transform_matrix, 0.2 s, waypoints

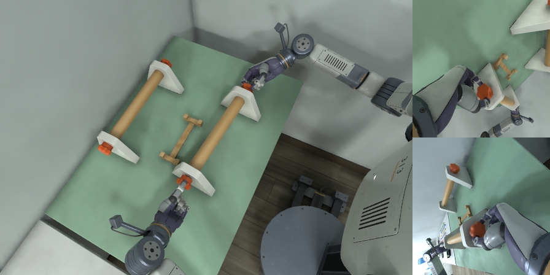R 505 -288 886, 8 100 0, 75 -6 -66, 22, tips 15 20 124, 15 69 125, 7 45 63, -10 43 56, -22 42 51. L 527 104 886, -5 -100 0, -26 2 96, 22, tips 15 -21 124, 16 -70 125, 7 -45 63, -10 -43 56, -22 -41 51. Base. Camera 330 239 1653, 25 -35 -90, -88 -48 -5
right matrix: 0.654 0.753 0.077 0.505 -0.053 -0.056 0.997 -0.288 0.755 -0.656 0.003 0.886; gripper: 0.022; thumb: 0.015 0.020 0.124; index: 0.015 0.069 0.125; middle: 0.007 0.045 0.063; ring: -0.010 0.043 0.056; little: -0.022 0.042 0.051
left matrix: 0.963 -0.264 -0.050 0.527 -0.047 0.018 -0.999 0.104 0.265 0.964 0.005 0.886; gripper: 0.022; thumb: 0.015 -0.021 0.124; index: 0.016 -0.070 0.125; middle: 0.007 -0.045 0.063; ring: -0.010 -0.043 0.056; little: -0.022 -0.041 0.051
base: 0.000 0.000 0.000

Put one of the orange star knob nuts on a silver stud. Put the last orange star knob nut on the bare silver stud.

right matrix: 0.860 0.507 0.060 0.503 -0.051 -0.031 0.998 -0.288 0.508 -0.862 -0.001 0.886; gripper: 0.007; thumb: 0.016 0.039 0.120; index: 0.017 0.051 0.120; ring: -0.010 0.042 0.056; little: -0.021 0.041 0.052
left matrix: 0.834 -0.549 -0.060 0.528 -0.049 0.035 -0.998 0.104 0.550 0.835 0.002 0.887; gripper: 0.007; thumb: 0.017 -0.039 0.120; index: 0.018 -0.052 0.120; middle: 0.007 -0.044 0.063; ring: -0.010 -0.044 0.056; little: -0.021 -0.041 0.052
